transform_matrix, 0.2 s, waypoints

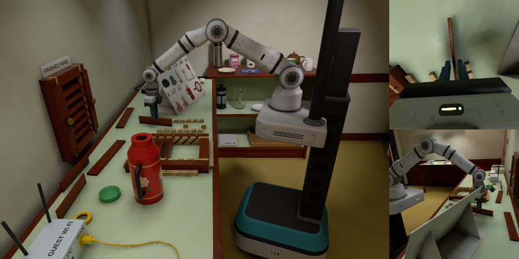R 683 225 850, 0 0 -100, 8 -100 0, 18. Base. Camera -11 1323 1401, 35 -82 -44, -92 -38 -3
matrix: 0.996 0.085 0.001 0.683 0.085 -0.996 0.003 0.225 0.001 -0.003 -1.000 0.850; gripper: 0.018
base: 0.000 0.000 0.000

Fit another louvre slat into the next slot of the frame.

matrix: 0.996 0.084 0.002 0.683 0.084 -0.996 0.004 0.225 0.003 -0.004 -1.000 0.842
